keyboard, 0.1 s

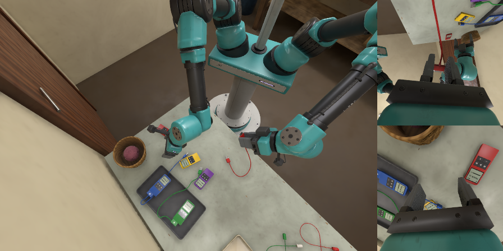R -107 738 252, -43 90 -2, 6 5 100, 72. L 191 634 241, -70 64 31, -63 -35 -69, 25. Camera 805, -2 90 43, 100 3 0

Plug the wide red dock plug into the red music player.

R> d1 w11 e4 l1 L> a6 r9 s2 i1 e1 j3 x10
